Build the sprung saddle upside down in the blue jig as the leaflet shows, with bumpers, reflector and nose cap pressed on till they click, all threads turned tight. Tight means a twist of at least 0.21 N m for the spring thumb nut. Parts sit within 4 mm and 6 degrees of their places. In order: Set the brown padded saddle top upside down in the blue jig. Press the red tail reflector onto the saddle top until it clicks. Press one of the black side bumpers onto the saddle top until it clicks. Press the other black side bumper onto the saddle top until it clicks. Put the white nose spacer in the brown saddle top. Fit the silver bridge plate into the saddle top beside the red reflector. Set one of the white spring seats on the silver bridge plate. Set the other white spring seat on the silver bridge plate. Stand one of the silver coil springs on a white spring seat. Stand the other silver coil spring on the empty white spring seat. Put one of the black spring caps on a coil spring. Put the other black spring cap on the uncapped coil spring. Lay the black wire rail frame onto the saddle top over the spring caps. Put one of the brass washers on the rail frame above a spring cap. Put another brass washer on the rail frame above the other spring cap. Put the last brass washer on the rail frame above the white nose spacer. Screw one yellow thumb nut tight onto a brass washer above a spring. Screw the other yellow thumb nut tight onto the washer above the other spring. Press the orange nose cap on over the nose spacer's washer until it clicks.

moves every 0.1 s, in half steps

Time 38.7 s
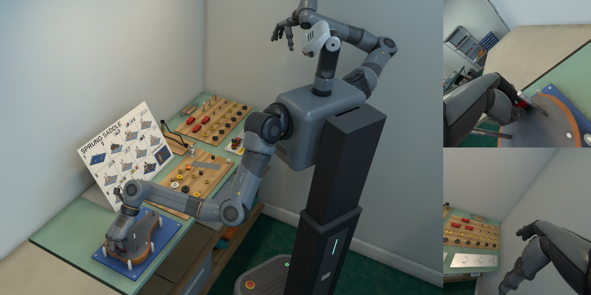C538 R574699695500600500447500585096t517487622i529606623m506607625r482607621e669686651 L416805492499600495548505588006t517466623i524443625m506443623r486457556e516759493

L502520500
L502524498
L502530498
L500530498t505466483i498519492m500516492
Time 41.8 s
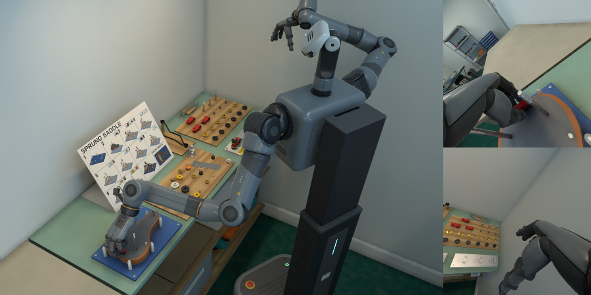C538 R573699695500600500447500585096t517487622i529606623m506607625r482607621e669686651 L416805492500600495548504588016t517470623i525437624m506437625r487460566e516759493

L500496500t500503500i500497500m500496499
L500482500t500507500i501493500m500493499
L500464502m500493500e496492488
L503450508
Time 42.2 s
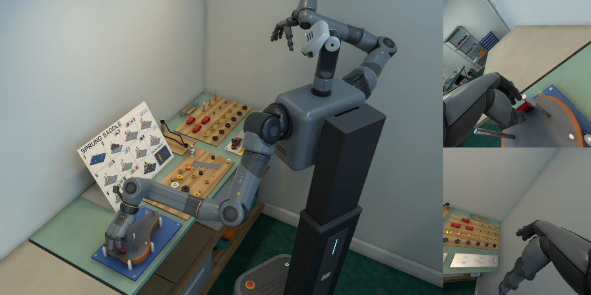C538 R573699695500600500447500585096t517487622i529606623m506607625r482607621e669686651 L416801492500600495548504588027t517475623i526431624m506432624r487460566e516759492

L510446517500502500500
L526460543500516500500
L540480571502530498500
L549496588502536498500e541504488
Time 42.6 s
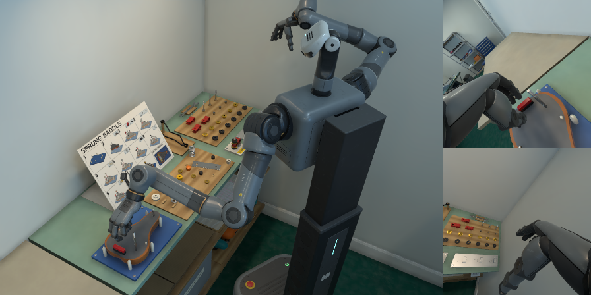C538 R573699695500600500447500585096t517487622i529606623m506607625r482607621e669686651 L421793501499600496558504582030t517476623i526430624m506430625r487460566e520759491

L553504594500538500500e541502488
L554508596502538500500e537504491
L553510594502536498500e530502496
L554510596502536498500e526502496
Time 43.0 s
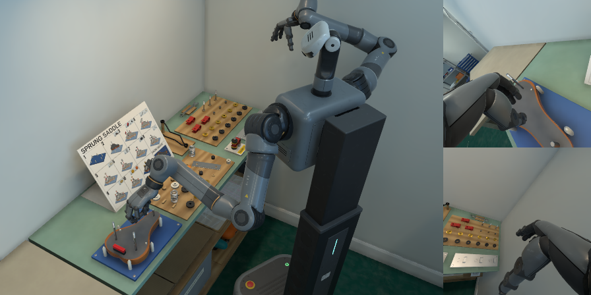C538 R574699695500600500447500585096t517487622i529606623m506607625r482607621e669686651 L433794522498600496578503563030t517476623i526430624m506430625r487460566e528760489

L552508596502536500500e520500497
L552508596502536498500e514502498
L554508596502538498500e508500501
L554508596502538500500e504502501
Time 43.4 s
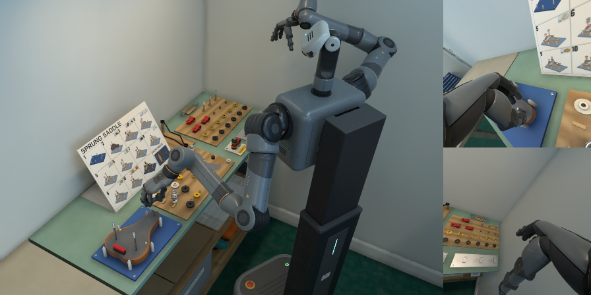C538 R573699695500600500447500585096t517487622i529606623m506607625r482607621e669686651 L445795543498600497592503538030t517476623i526430624m506430625r487460566e531760489

L551508594504536499500e497504505
L551508594504536497500e491504507
L551508594502536498500e486506512
L551508594502536498500e482508519
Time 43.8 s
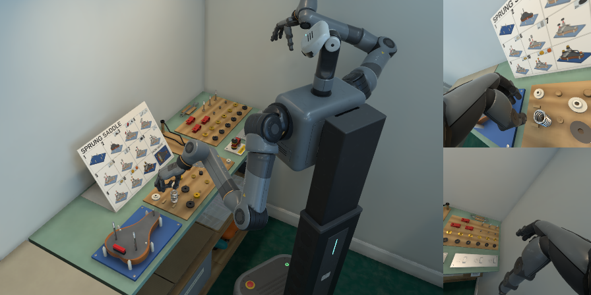C538 R573699695500600500447500585096t517487622i529606623m506607625r482607621e669686651 L456797564498600499599502512030t517476623i526430624m506430625r487460566e529761490

L551508594502536498500e481510523
L552506596502536498500e478510527
L554508596500536498500e474512532
L551508594500536498500e475514536
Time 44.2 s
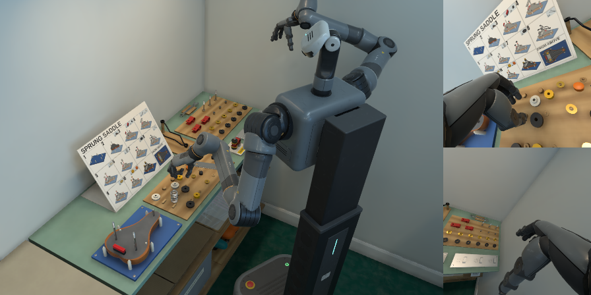C538 R573699695500600500447500585096t517487622i529606623m506607625r482607621e669686651 L468799584499600499599501485030t517476623i526430624m506430625r487460566e524763497

L551506594502538498500e475514540
L552506596502538498500e474512544
L551508594502536498500e474512548
L551508594502536498500e475512554
